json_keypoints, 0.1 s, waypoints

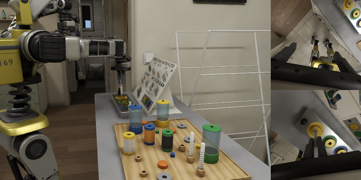R 557 2 132, 0 -1 -100, 40 -91 1, 11. L 320 180 361, 0 0 -100, 0 -100 0, 110. Base. Camera -294 -958 414, 69 68 -25, 70 -71 0
{"right": {"points": [557.0, 2.8, 252.2, 550.8, 16.2, 132.1, 563.3, -12.1, 132.3]}, "left": {"points": [320.4, 179.7, 480.8, 320.4, 114.7, 360.8, 320.4, 244.7, 360.8]}, "base": [0.0, 0.0, 0.000]}

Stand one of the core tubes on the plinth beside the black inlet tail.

{"right": {"points": [556.8, 2.8, 238.2, 551.5, 14.4, 118.1, 562.5, -10.4, 118.3]}, "left": {"points": [321.4, 179.6, 480.8, 321.4, 114.6, 360.8, 321.3, 244.6, 360.8]}, "base": [0.4, -0.1, 0.000]}
